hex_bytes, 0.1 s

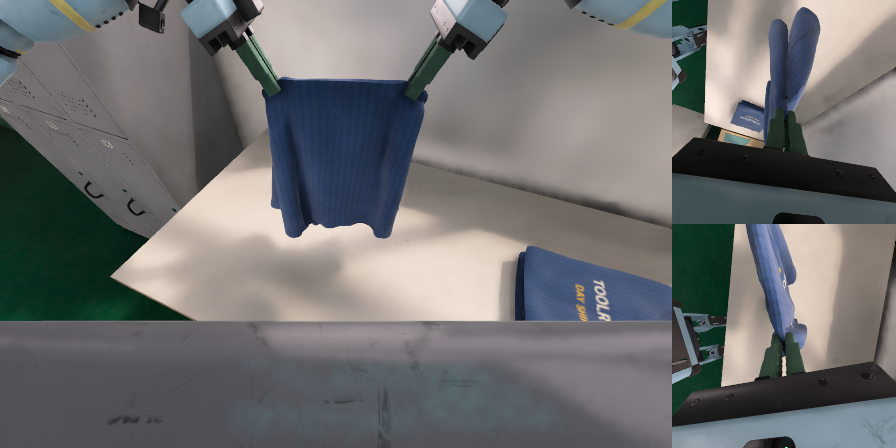R 117 181 403, -41 91 3, 7 0 100, 7. L -99 182 414, 44 90 -2, 7 -1 100, 4. Base. Head 0 52. Camera 1432, 0 79 62, 100 0 0

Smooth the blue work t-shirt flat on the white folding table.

7F47CC8087CC7C886EEDA7FE82E81481881C872FE9800800800800800
